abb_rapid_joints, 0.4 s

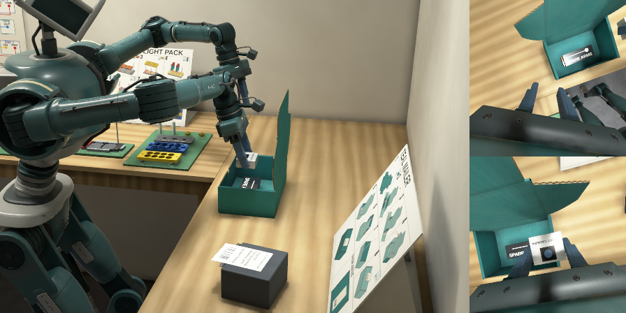R joints 104 11 -103 87 85 -78 83, 523 4 163, 33 -3 -94, -11 -99 0, 57. L joints 113 62 -102 105 99 -79 2, 489 275 229, 26 -15 -95, -65 -76 -6, 37. Torso joints 407. Base. Camera 599 -1464 779, -7 92 -38, 100 7 0
T_ROB_R: MoveAbsJ [103.8,10.9,-102.6,87.0,84.5,-78.0,83.4], vmax, fine, tool0;
T_ROB_R: g_MoveTo 57.0;
T_ROB_L: MoveAbsJ [113.2,62.1,-101.7,105.1,98.7,-78.6,1.9], vmax, fine, tool0;
T_ROB_L: g_MoveTo 37.5;
Set_torso [406.9];
Set_base [0.0,0.0,0.0];

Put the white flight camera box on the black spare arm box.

T_ROB_R: MoveAbsJ [99.3,-4.8,-104.2,72.2,83.5,-75.9,85.3], vmax, fine, tool0;
T_ROB_R: g_MoveTo 55.1;
T_ROB_L: MoveAbsJ [113.2,62.1,-101.7,105.1,98.7,-78.5,1.9], vmax, fine, tool0;
Set_base [0.2,-0.2,0.0];
